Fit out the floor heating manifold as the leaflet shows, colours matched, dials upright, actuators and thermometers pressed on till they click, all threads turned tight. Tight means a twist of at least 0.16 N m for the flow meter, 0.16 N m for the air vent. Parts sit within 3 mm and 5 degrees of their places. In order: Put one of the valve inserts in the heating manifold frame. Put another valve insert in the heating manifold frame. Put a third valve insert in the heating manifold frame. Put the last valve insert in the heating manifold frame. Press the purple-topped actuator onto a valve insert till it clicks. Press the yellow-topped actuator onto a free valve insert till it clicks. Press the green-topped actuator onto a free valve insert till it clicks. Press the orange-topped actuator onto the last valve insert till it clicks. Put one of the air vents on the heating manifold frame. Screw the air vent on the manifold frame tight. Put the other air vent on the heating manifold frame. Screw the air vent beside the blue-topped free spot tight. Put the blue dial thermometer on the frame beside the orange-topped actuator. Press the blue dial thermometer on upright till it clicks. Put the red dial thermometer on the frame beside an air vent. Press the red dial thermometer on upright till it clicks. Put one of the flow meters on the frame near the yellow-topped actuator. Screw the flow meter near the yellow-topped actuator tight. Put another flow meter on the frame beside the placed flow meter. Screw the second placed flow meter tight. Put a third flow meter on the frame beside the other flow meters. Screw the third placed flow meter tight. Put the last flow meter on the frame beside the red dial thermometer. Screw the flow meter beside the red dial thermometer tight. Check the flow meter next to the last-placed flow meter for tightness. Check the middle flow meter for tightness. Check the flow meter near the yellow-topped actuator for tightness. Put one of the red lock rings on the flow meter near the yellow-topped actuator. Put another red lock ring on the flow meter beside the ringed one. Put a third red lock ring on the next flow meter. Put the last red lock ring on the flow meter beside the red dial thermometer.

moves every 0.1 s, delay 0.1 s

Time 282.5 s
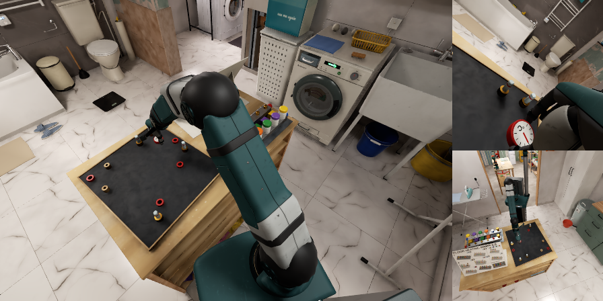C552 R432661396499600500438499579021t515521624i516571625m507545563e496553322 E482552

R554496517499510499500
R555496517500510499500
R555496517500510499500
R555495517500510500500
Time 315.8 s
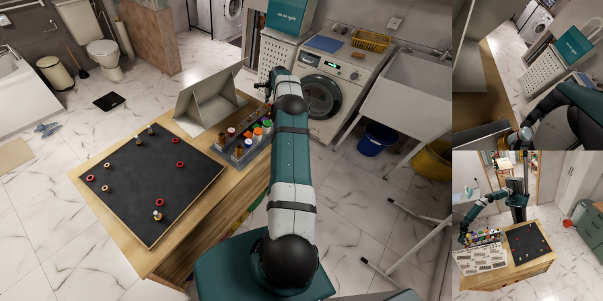C552 R550667471500600500511500599009t513529624i518562625m507545569e541591357 E482552

Rt489506500i511495500
Rt495508500i505493500
Rt504512499i498489498
Rt511515498i493484495
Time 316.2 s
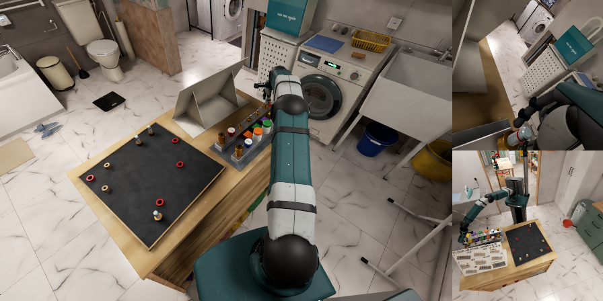C552 R550667471500600500511500599000t505537624i526554625m507545569e541591357 E482552

Rt514510499
Rt513509498i495489496
Rt514510497
R500501500t513512496i496488494
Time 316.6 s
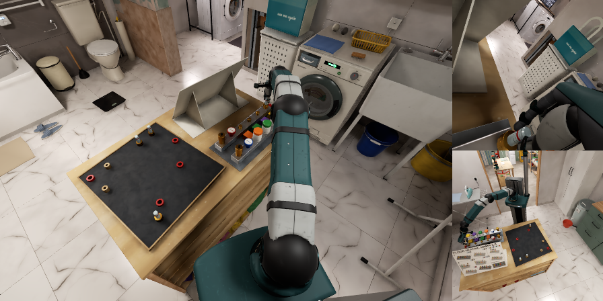C552 R550667471500600500511500599000t507536624i524555626m507545569e541591357 E482552

Ri496487494
Rt512514495
Rt513515494i497486493
Rt513516494i498485494
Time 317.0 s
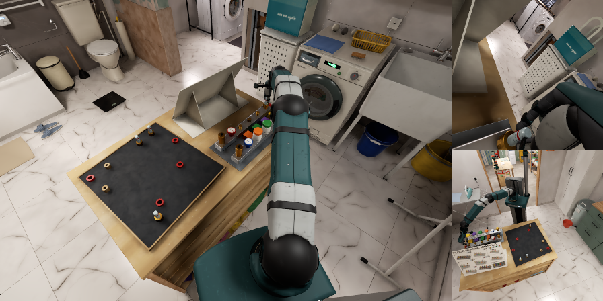C552 R550667471500600500511500599001t509534624i521556626m507545569e541591357 E482552

Rt512517494
Rt507499500i496501500
Rt506497500i496503500
Rt505495500i497505500
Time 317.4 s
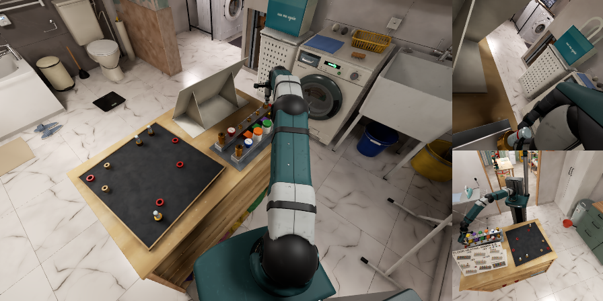C552 R550668471500600500511500599006t515531624i516560626m507545569e541591357 E482552

Rt501497499i500503499
Rt494498500i505502500
Rt489502500i510498500
Rt487505500i511495500
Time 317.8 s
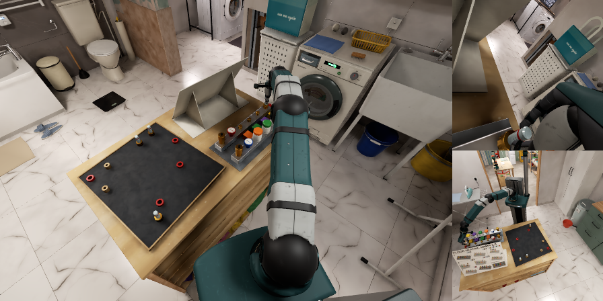C552 R550668471500600500511500599008t509529624i523561626m507545569e541591357 E482552

Rt492507500i507493499
Rt501510499i500491498
Rt509514498i495486496
Rt512515497i493484495
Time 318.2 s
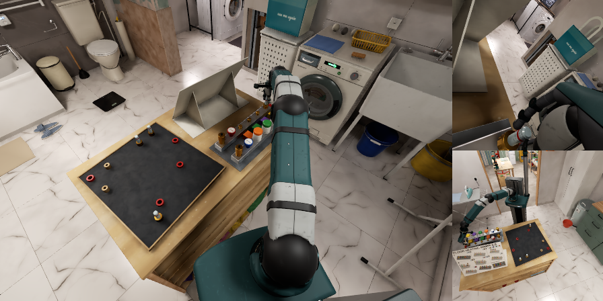C552 R551668471500600500511500599000t506537624i526553625m507545569e541591357 E482552

Rt514510498i495489496
hold
Rt514511497i496489495
Rt513513496i496488494
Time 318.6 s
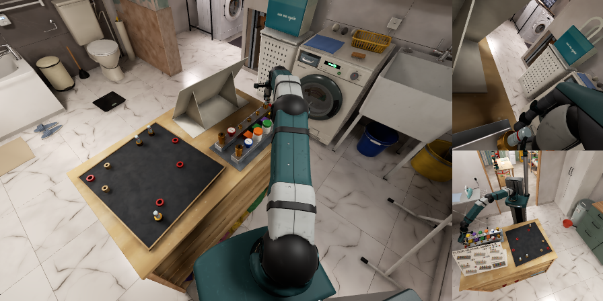C552 R550667471500600500511500599000t507536624i524554626m507545569e541591357 E482552

Rt513514495
Rt512515494i496486493
Rt512516494i497485493
hold
